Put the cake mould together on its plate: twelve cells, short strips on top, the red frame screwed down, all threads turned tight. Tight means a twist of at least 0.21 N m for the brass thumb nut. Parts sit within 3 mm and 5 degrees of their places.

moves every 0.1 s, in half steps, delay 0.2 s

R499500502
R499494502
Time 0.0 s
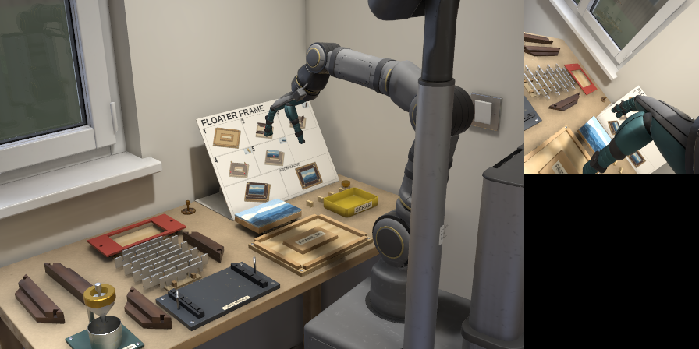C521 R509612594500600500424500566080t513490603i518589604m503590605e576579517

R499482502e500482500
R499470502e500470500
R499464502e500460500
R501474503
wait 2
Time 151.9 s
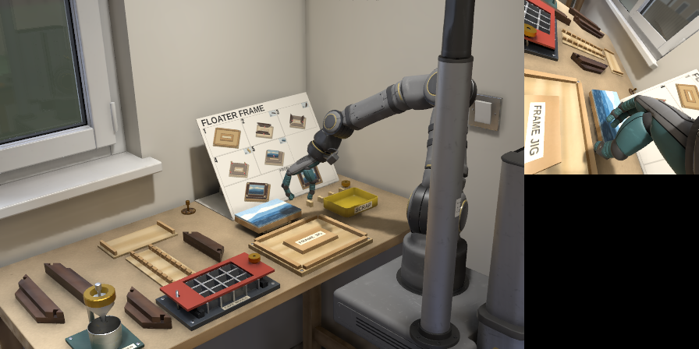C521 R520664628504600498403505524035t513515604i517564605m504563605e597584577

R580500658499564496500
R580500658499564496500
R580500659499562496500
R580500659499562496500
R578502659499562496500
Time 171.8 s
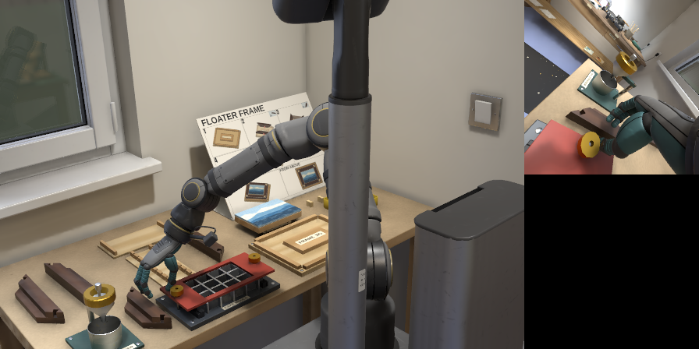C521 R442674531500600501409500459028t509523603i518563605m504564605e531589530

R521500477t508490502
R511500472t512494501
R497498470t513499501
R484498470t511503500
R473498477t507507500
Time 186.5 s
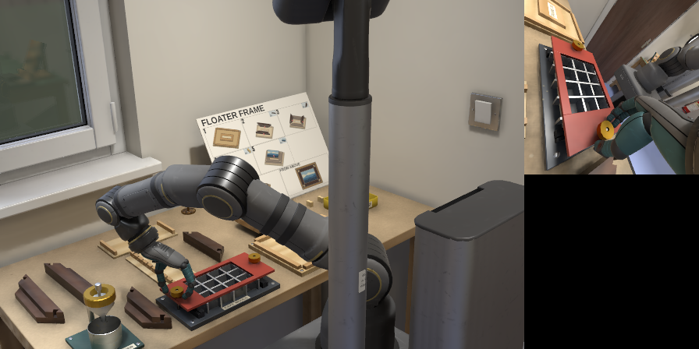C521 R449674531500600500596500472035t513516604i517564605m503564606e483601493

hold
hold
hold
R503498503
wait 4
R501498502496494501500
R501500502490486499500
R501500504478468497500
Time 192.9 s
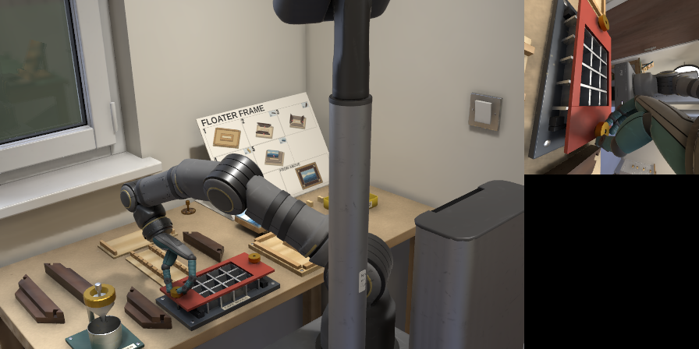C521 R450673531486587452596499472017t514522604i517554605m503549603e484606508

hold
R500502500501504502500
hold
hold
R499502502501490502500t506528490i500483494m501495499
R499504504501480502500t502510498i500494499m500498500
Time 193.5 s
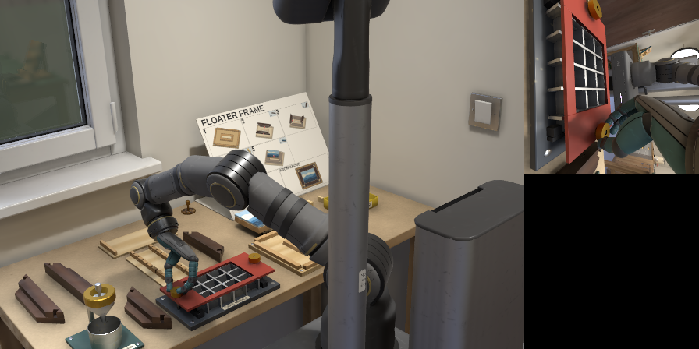C521 R450673531481586454592499460017t511522604i517553605m503550603e486605509

R499504504502480501500t500499500i499500500m500501500
Ri499501500m500502500
Rt499499499i499501499m500503500
Rt500498500i500502500m500504501
Rt500494500i500505500m500508502
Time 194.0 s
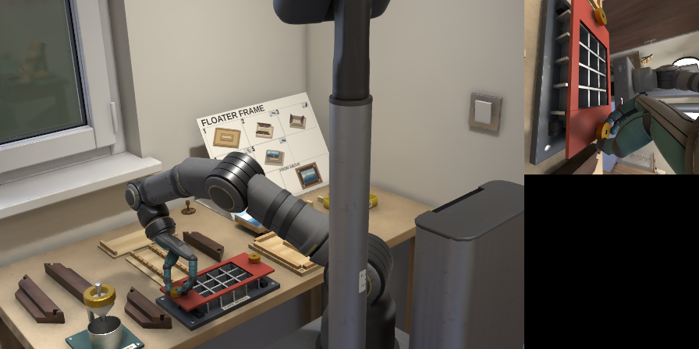C521 R450674531485587452595499468020t512520605i518555605m502550603e485606509

Rt501494500i500510500m500514502
Rt501497500i500507500m501514502
Ri500502500m501506501
R501492502499498502500
R501480502499496502500i500499500
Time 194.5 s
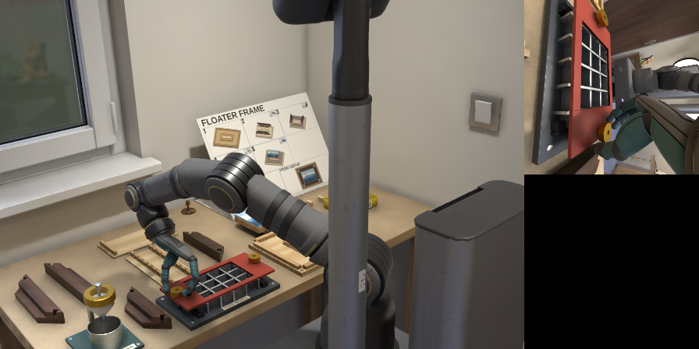C521 R450674531485587453595499469037t512514604i517564605m503563605e485606509

R502472509502486501500m500499500
R502468520506468500500
R503470532509444498500
R501474544513420500500
R505478554516400501500
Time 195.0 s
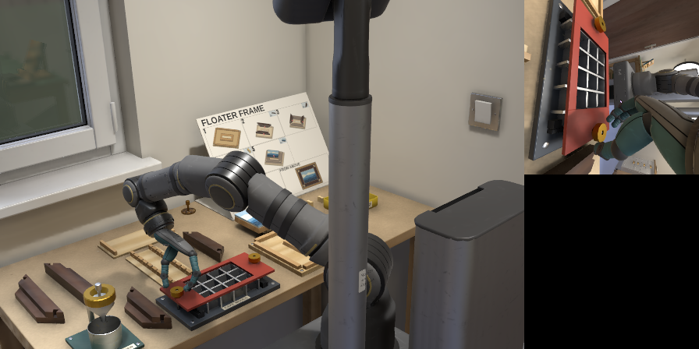C521 R450671532487587453597500474036t512514604i517563605m503564605e485605508

R507482561518388503500
R514488563517382507500
R523492563512378514500
R532496560509376519500
R539496558506376523500
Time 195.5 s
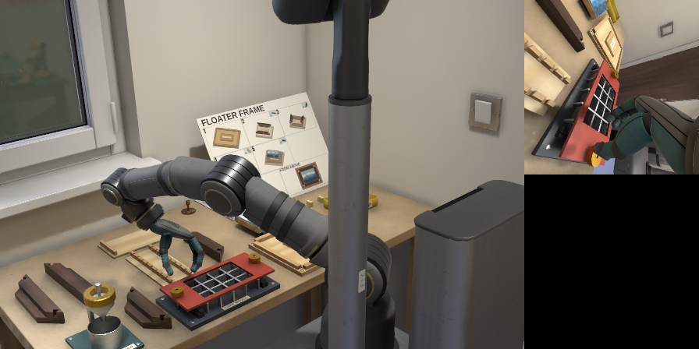C521 R452667542513591462594501535036t512514605i517563605m503564605e484604504

R544498555501376523500
R550498550497376524500
R555500546491376522500
R561500541487378521500
R564500536484380520500
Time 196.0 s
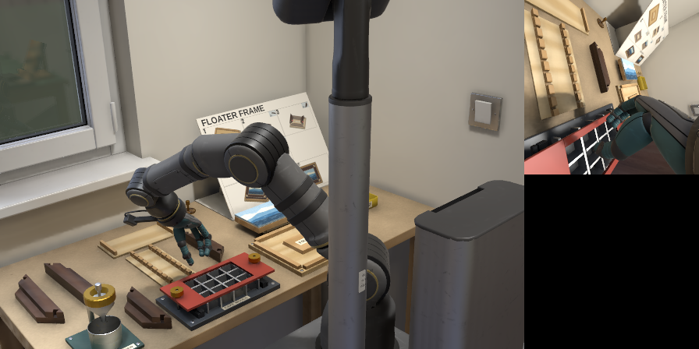C521 R459667554524595480539509592036t512514605i517563605m503564605e498587495

R567500533480382519500
R567500528482386518500
R564498523488396517500
R559498520493406517500
R559498513497414518500
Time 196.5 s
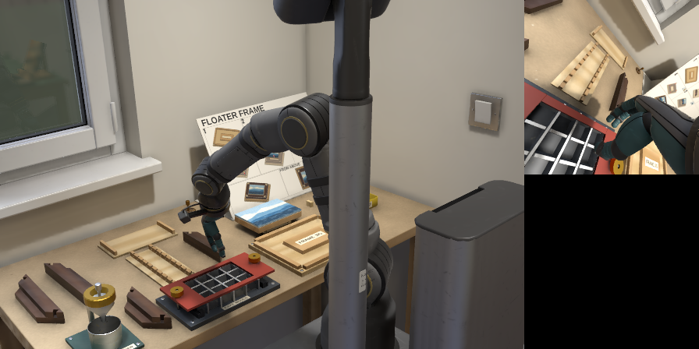C521 R471667561523596487461521590036t512514605i517563605m503564605e520576496

R555502510500418521500
R554504508501422525500
R550504507503426530500
R546504506503430530500
R538506505505442526500
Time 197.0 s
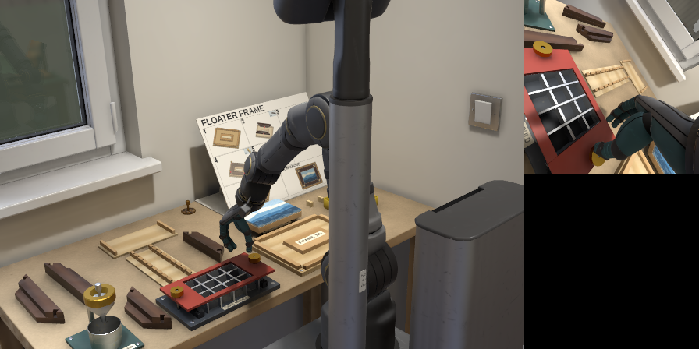C521 R482668564516599495416516552036t512514605i517563605m503564605e529574497

R525510506502456520500
R515512505502474513500
hold
hold
R500500500500498500500
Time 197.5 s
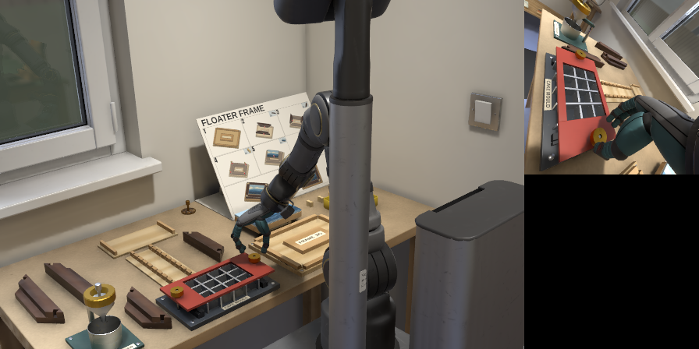C521 R489669564501600500402501519036t512514605i517563605m503564605e530575502

R500500500
hold
hold
hold
hold
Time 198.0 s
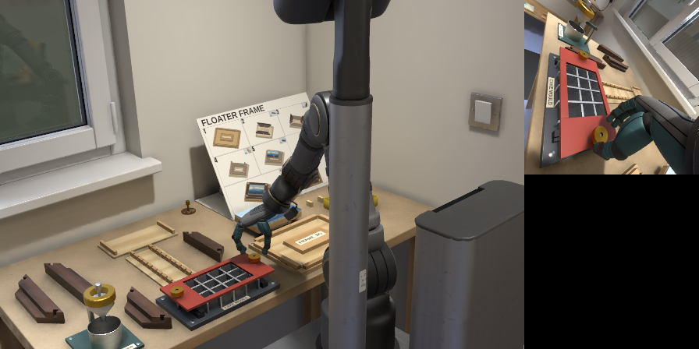C521 R489670564500600500401500517036t512514605i517563605m503564605e530575503

R500500500
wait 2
R500502500500494500500
R500504500500488500500
R499508502500478500500e499506523
R499512502500470500500
R499514502500466500500
R499514502500468500500
R500516500500476500500
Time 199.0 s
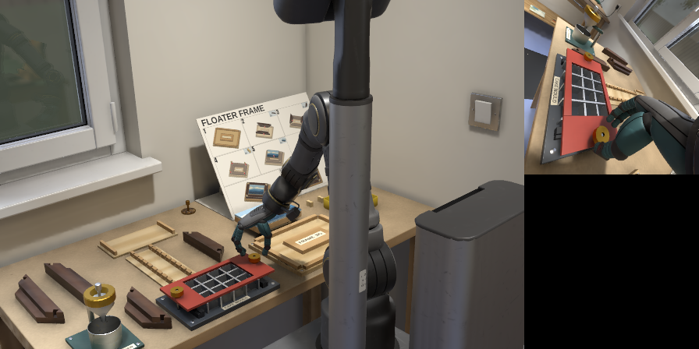C521 R489671564500600500400500508036t512514605i517563605m503564605e530576505

R500516500t500503500i500498500m500497500
R500512500t500505500i500496500m500495500
Rt500505500i500496500m500495500
Rt500505500i500496500m500495500
Rt500504500i500496500m500495500
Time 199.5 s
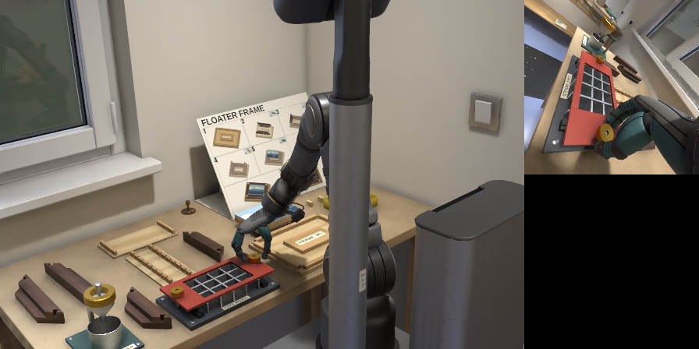C521 R489674564500600500400500493032t512517605i517561605m503561605e529577510

Rt500499500i500496500m500495500
Rt500499500i500496500m500495500
Rt500501500i501500500m500499500
Rt501511498i500496499m500497499
Rt502519495i500491497m500495497
Rt502524492i499486495m501492496
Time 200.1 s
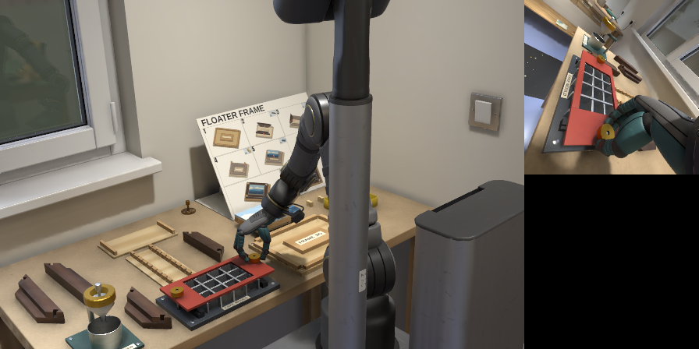C521 R489674564500600500400500493022t513520605i518556605m503555606e529578510

Re488502498
Rt502519494i499489497e476502495
R498500501t501515496i499491498m500493498e465504492
Re459506492
Re455508491
R499500502t502519494i500490496m500493497e451510489
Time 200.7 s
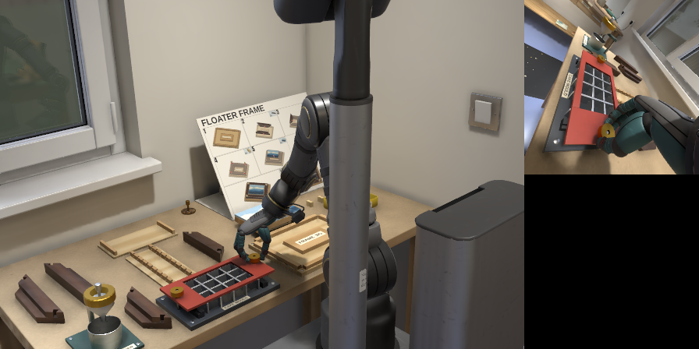C521 R489674564500600500400500493020t513522604i518554605m504555605e526578510

Rt502521493i500489496m500492497e447512488
Rt502523492i499488496e443516487
Rt502521493i499489496e435520487
Rt502523492i499488496m501492497e429526485
R499500502500504500500e428528482
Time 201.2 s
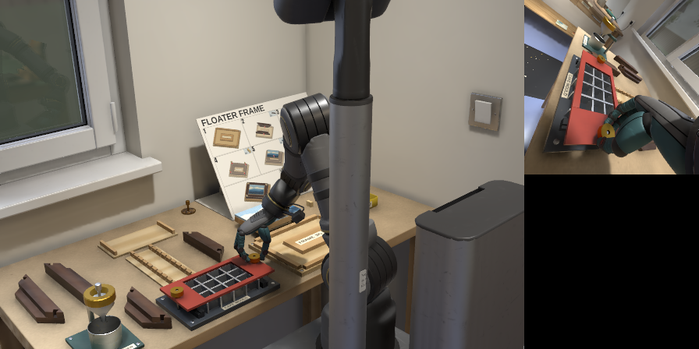C521 R489674564500600500400500493019t513522604i518554605m503554605e517579508

R499500502500520500500e451516475
R499500502500544500500
R499500502500576500500
R501500502500604500500e538464428
R501500502500622500500
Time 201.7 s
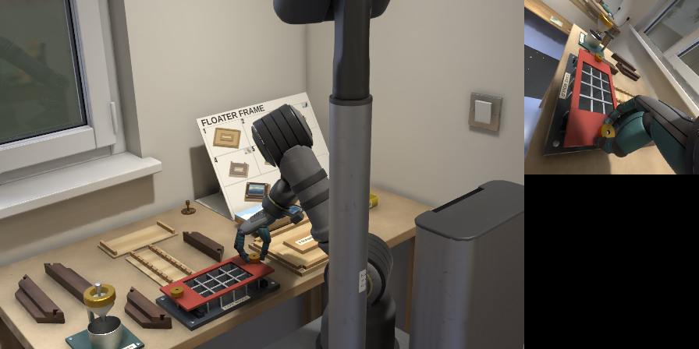C521 R489674564500600500400500500019t512522604i518554605m503554605e506583504

R503500503498630499500e544468415
R502502499498632499500e518486412
R504502499498632499500t507522493
R502500499500626500500t507515496i498491497m501494498
R502500501502620501500t508518494i498489496m501492497
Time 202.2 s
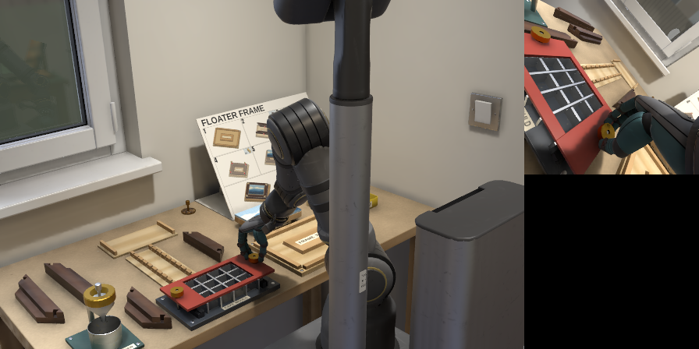C521 R489674564500600500426501567018t509523604i519554605m503554605e513577489

R500500500504616501500t508520494i498486496m501491497
R500500500502618499500t508521493i499485495m500490496
R502500499502612499500
R502502499501600498500t510521493i499486495
R504502499501574498500
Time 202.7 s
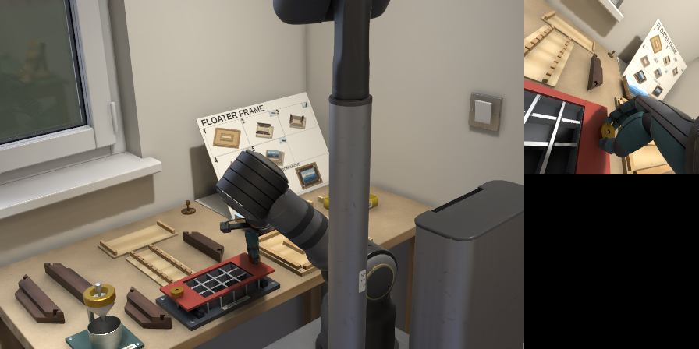C521 R489674565499600500496500600019t509523604i518555605m504555605e491595467

R504502499499546498500
hold
Rt512521493
hold
hold
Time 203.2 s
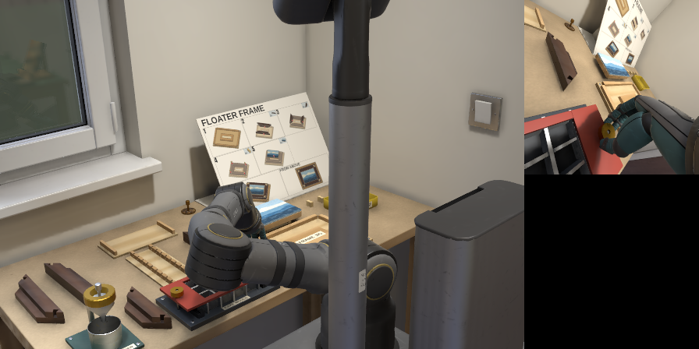C521 R489674565499600501541499591018t508524604i518555605m503555605e480617461

Rt513521493
R502500499498512499500
R502500499498524499500
R502502499498542499500t513521492e480552511
R502502499498556499500
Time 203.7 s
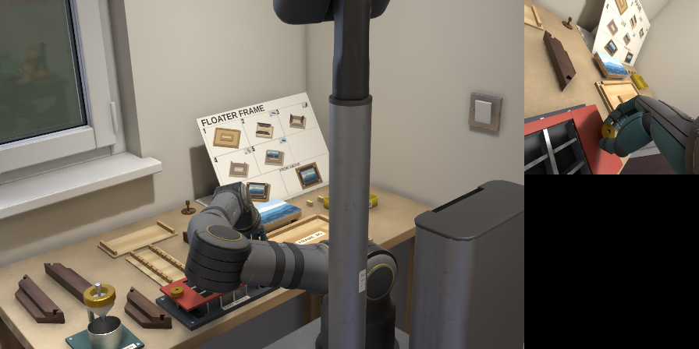C521 R489674565500600501543499590018t509524604i518555605m503555605e480618461

R502502499498558499500
R502502499498550499500t514521492i498485494
R502500499496534499500
hold
R502500499496510499500
